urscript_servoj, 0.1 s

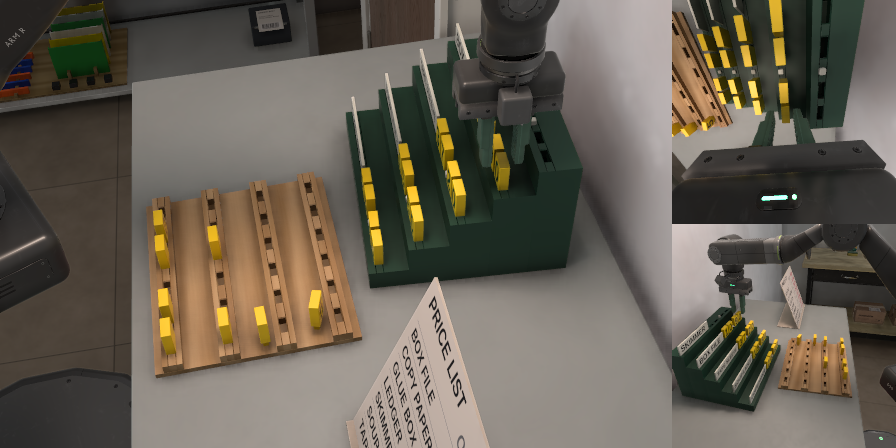R joints 33 63 34 0 84 -94, 619 -448 186, 0 0 -100, 87 -49 0, 26. Torso joints 527. Base. Camera 49 -1020 901, 36 60 -72, 82 -57 -6
servoj([0.5838, 1.0911, 0.5900, 0.0009, 1.4601, -1.6381])
rq_move(195)
set_torso([0.527])
set_base([0.000, 0.000, 0.0000])

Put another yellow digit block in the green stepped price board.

servoj([0.5941, 1.0308, 0.6801, 0.0010, 1.4303, -1.6481])
